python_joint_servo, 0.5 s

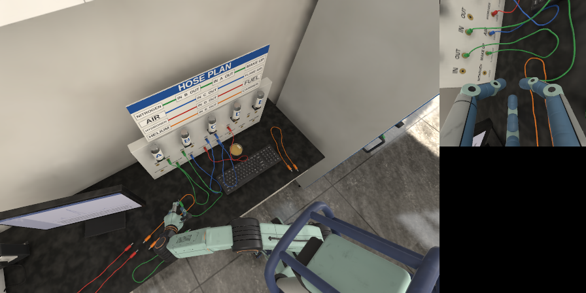R joints -61 51 71 119 -72 122, 443 451 154, 65 -39 -65, -56 33 -76, 28, tips 0 -22 147, 19 11 146, -19 11 146. Torso joints 268. Base. Camera 166 381 1216, 39 -25 -89, -53 -85 1
arm.servo_j([-1.065, 0.898, 1.238, 2.079, -1.261, 2.129])
arm.gripper.move(0.028)
arm.move_thumb(0.000, -0.022, 0.147)
arm.move_index(0.019, 0.011, 0.146)
arm.move_middle(-0.019, 0.011, 0.146)
torso.move(0.268)
base.move(0.000, 0.000, 0.000)

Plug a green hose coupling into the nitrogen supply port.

arm.servo_j([-1.026, 0.773, 1.637, 1.756, -0.927, 2.267])
arm.move_index(0.019, 0.011, 0.147)
